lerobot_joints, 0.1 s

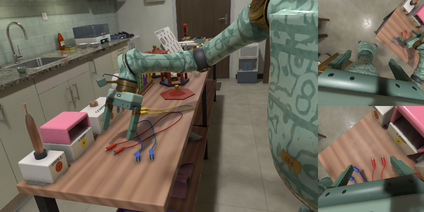R joints 36 54 -32 105 91 -87 16, 509 -293 77, 35 31 -88, 66 -75 0, 108. L joints 138 7 -97 77 -90 121 -152, 412 -5 437, 0 0 -100, 0 -100 0, 110. Torso joints 349. Base. Camera 444 367 406, -10 -92 -37, -99 14 -9
{"right_j1.pos": 36.3, "right_j2.pos": 54.0, "right_j3.pos": -31.8, "right_j4.pos": 105.4, "right_j5.pos": 91.0, "right_j6.pos": -87.1, "right_j7.pos": 15.6, "right_grip.pos": 98, "left_j1.pos": 138.5, "left_j2.pos": 7.3, "left_j3.pos": -97.3, "left_j4.pos": 77.0, "left_j5.pos": -90.5, "left_j6.pos": 121.4, "left_j7.pos": -151.6, "left_grip.pos": 100, "t1.pos": 349.0, "forward.pos": 0.0, "left.pos": 0.0, "turn_left.pos": 0.0}

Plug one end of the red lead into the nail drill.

{"right_j1.pos": 36.3, "right_j2.pos": 53.9, "right_j3.pos": -31.9, "right_j4.pos": 105.2, "right_j5.pos": 91.0, "right_j6.pos": -87.1, "right_j7.pos": 15.5, "right_grip.pos": 62, "left_j1.pos": 138.5, "left_j2.pos": 7.3, "left_j3.pos": -97.3, "left_j4.pos": 77.0, "left_j5.pos": -90.5, "left_j6.pos": 121.4, "left_j7.pos": -151.6, "left_grip.pos": 100, "t1.pos": 348.9, "forward.pos": -0.1, "left.pos": 0.0, "turn_left.pos": 0.0}
